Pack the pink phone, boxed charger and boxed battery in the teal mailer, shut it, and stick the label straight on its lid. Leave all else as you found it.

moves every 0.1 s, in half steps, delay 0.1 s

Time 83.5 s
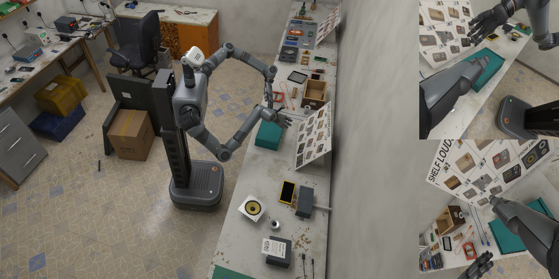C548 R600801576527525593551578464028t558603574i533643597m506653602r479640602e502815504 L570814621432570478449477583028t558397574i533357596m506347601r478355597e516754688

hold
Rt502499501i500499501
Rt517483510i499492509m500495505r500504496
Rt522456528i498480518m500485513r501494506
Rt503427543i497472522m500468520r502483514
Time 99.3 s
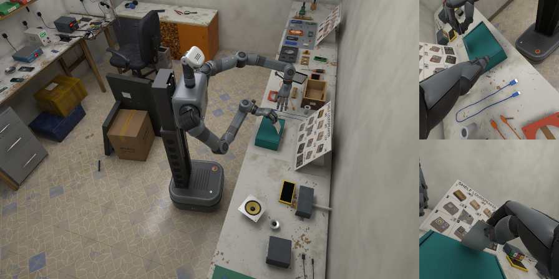C548 R590815574566571474559430460000t517546621i524555624m506558622r487549619e498820520 L613823632508596528526471592028t558397574i533357596m506347601r478355597e538758663

R484536506i498477488m500487493
R480534507t507527486m500489494
R477534509
R477536509
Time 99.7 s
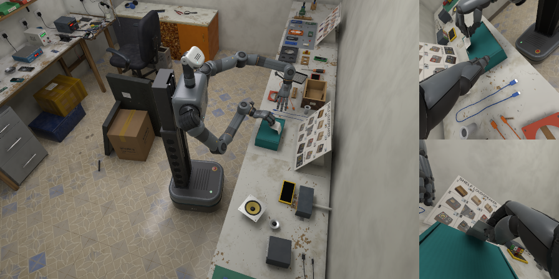C548 R586822575565571473559430459000t517544622i524554624m506557622r487549619e495821522 L613823632508596528526471592028t558397574i533357596m506347601r478355597e538758663

R477532511e490506499
R480524507
R489514503
hold
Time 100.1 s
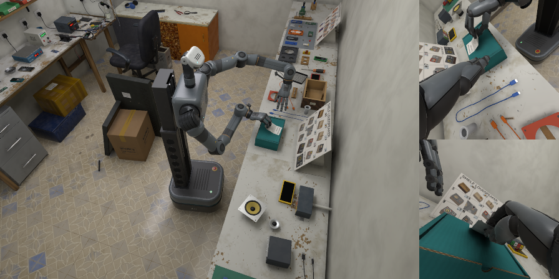C548 R582828577565571473559430459000t517544622i524554624m506557622r487549619e492823521 L613823632508596528526471592028t558397574i533357596m506347601r478355597e538758663

hold
hold
R496500499500496500500
R492500498500490500500
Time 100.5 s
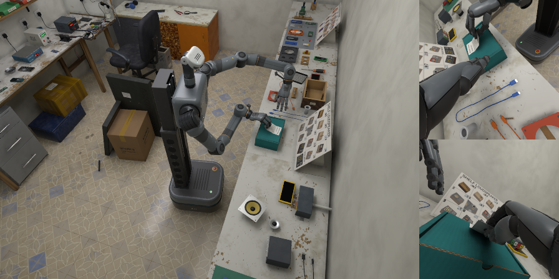C548 R582829577565571473559430459000t517544622i524554624m506557622r487549619e492823522 L613823632508596528526471592028t558397574i533357596m506347601r478355597e538758663

R490498498500488500500
R490498498500490500500
hold
hold
